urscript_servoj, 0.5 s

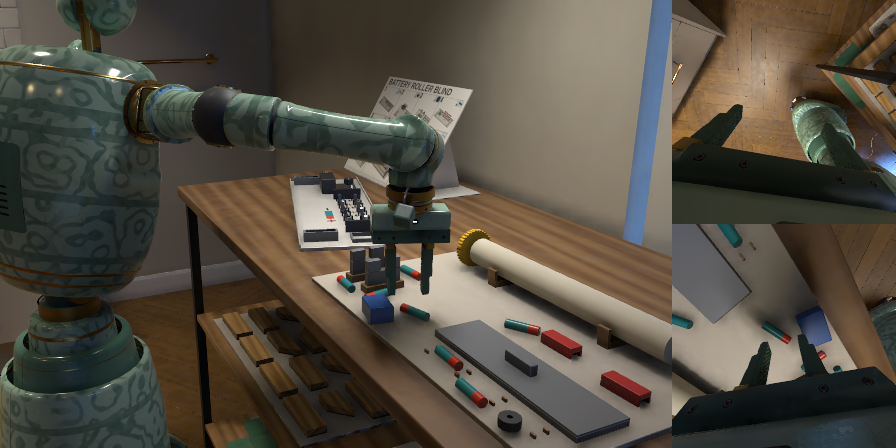R joints 90 122 -92 57 -106 99 46, 65 -796 56, 0 0 -100, -60 80 0, 38. L joints 112 90 -81 132 147 -128 89, 361 381 128, 0 0 -100, 0 -100 0, 110. Torso joints 206. Base. Camera -755 -1254 442, 78 56 -30, 58 -81 -1
servoj([1.5758, 2.1242, -1.6090, 0.9880, -1.8497, 1.7233, 0.8098]) # right
rq_move(166) # right
servoj([1.9485, 1.5709, -1.4077, 2.3105, 2.5631, -2.2313, 1.5558]) # left
rq_move(0) # left
set_torso([0.206])
set_base([0.000, 0.000, 0.0000])

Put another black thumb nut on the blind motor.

servoj([1.5775, 2.1216, -1.6116, 0.9812, -1.8482, 1.7235, 0.8055]) # right
servoj([1.9497, 1.5706, -1.4065, 2.3134, 2.5657, -2.2332, 1.5605]) # left
set_base([-0.023, -0.029, 0.0000])
